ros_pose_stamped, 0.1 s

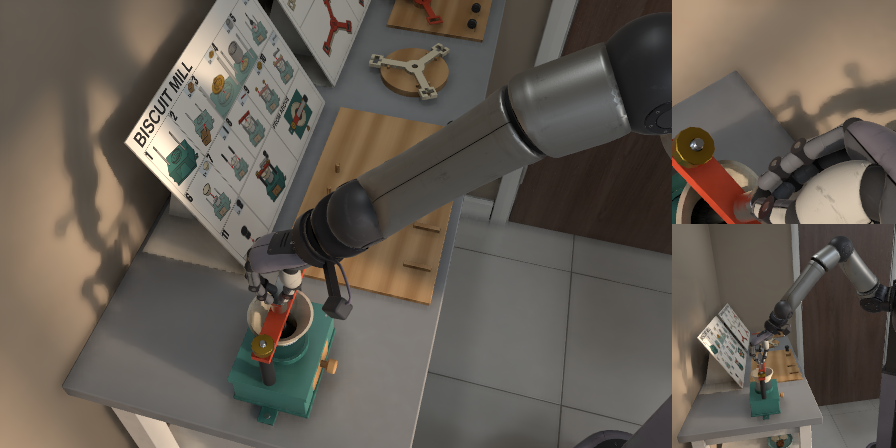R 504 -441 192, 1 -1 -100, 68 -73 2, 4, tips 12 31 105, 20 47 105, 5 47 104, -9 34 55. Base. Camera 668 -31 893, -32 -52 -79, -85 53 -1
pose: {position: {x: 0.5037, y: -0.4407, z: 0.1917}, orientation: {x: 0.930, y: 0.368, z: 0.005, w: 0.008}}
gripper: {position: 0.0038}
thumb: {thumb_x: 0.0124, thumb_y: 0.0308, thumb_z: 0.1048}
index: {index_x: 0.0199, index_y: 0.0473, index_z: 0.1051}
middle: {middle_x: 0.0051, middle_y: 0.0469, middle_z: 0.1042}
ring: {ring_x: -0.0088, ring_y: 0.0342, ring_z: 0.0552}
base: {forward: 0.0000, left: 0.0000, turn_left: 0.000}

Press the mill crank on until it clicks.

pose: {position: {x: 0.5018, y: -0.4403, z: 0.1768}, orientation: {x: 0.930, y: 0.367, z: 0.002, w: 0.003}}
gripper: {position: 0.0026}
thumb: {thumb_x: 0.0129, thumb_y: 0.0314, thumb_z: 0.1040}
index: {index_x: 0.0194, index_y: 0.0472, index_z: 0.1048}
middle: {middle_x: 0.0052, middle_y: 0.0474, middle_z: 0.1051}
ring: {ring_x: -0.0088, ring_y: 0.0342, ring_z: 0.0561}
base: {forward: -0.0001, left: 0.0001, turn_left: 0.000}
